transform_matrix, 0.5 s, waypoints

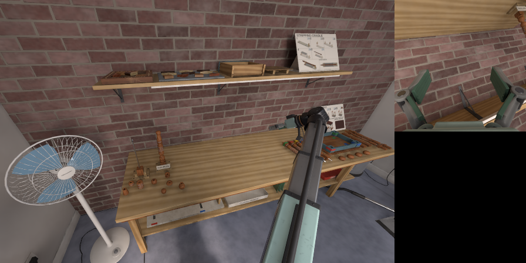R 694 -520 423, 68 38 -62, -29 93 24, 96. Base. Camera 43 147 872, 83 -22 -51, -26 -97 0
matrix: -0.669 -0.294 0.683 0.694 -0.019 0.925 0.379 -0.520 -0.743 0.241 -0.625 0.423; gripper: 0.096
base: 0.000 0.000 0.000

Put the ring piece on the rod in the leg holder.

matrix: -0.499 -0.624 0.602 0.772 -0.544 0.766 0.343 -0.391 -0.675 -0.156 -0.721 0.340; gripper: 0.092
base: 0.001 0.000 0.000
